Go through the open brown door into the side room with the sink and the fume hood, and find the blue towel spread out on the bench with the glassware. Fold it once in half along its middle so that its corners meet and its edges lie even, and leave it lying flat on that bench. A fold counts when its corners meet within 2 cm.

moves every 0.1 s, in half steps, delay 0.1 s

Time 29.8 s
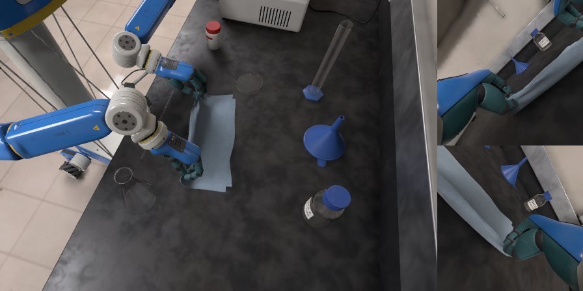C562 R480654314493598482598503481000t516544622i522556625m504555623e378614316 L488653375548587491414549517000t517457623i522443625m504445624e467611464

R551422490505500488500 L566424488502500513500e530452500
R556422489507498487500 L572426487502500513500e528452499
R563426488507500487500 L575430487502500513500e525452496
R569434487507500487500 L580436487502500515500e524452492
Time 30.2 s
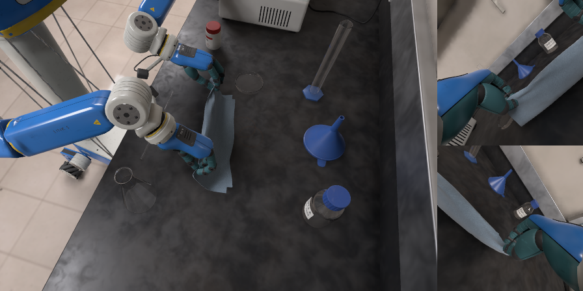C562 R490641312501599486598497482000t516544622i522556625m504555623e384609315 L499641372541591493411541518000t517457623i522443625m504445624e472602464

R575444487505500486500 L584442485502500515500
R580454484505498486500 L590450485501500514500
R586464484506498484500 L594460484502500513500
R589474484508500486500 L597472484502500513500
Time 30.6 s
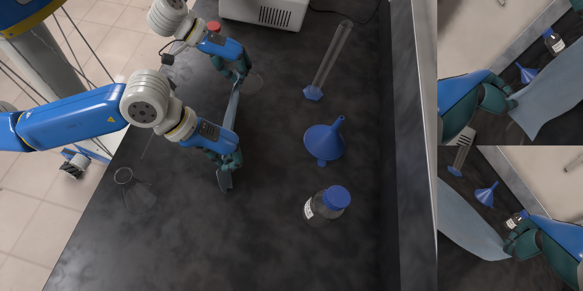C562 R504630309509599490598489482000t516544622i522555625m504555623e395604317 L515631369532595494407532518000t517457623i522443625m504445624e476594462

R583484487507500487500 L591482484502500513500e504464463
R573492489505500488500 L580490487500500511500e501468463
R558496491502500491500 L563494490500500508500
R542498493501500493500 L546498494500500506500
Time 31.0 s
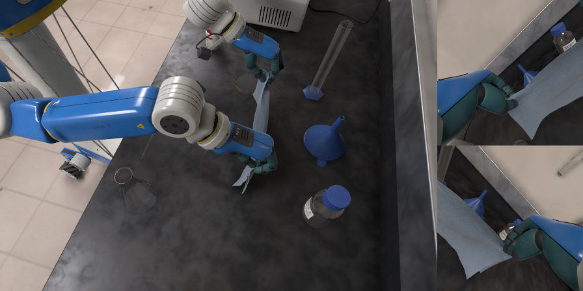C562 R520627306517598495597483482000t516544622i522555625m504555623e407597322 L532627366523597496405524518000t517457623i522443625m504446624e477587455

R527498495500500494500 L528498496
L513498501
L501498501
hold
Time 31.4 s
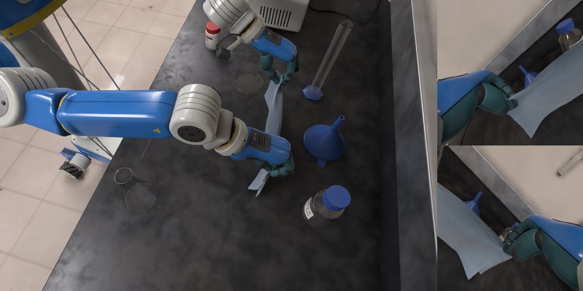C562 R527628305520598496596480481000t515544622i522555625m504555623e412594326 L539628365520598496404521518000t517457623i522443625m504446624e477585451

hold
R497496503
hold
hold
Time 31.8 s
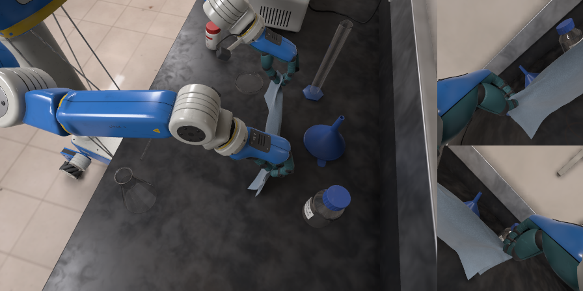C562 R527628305520598496596479481000t515544622i522555625m504555623e412594326 L539627365521598496404521518000t517457623i522443625m504446624e477585451

R496508504 L494510503
R490526505 L492528503501500501500
R480542506500500503500 L482542505
R471546508499500504500 L472542507502500504500
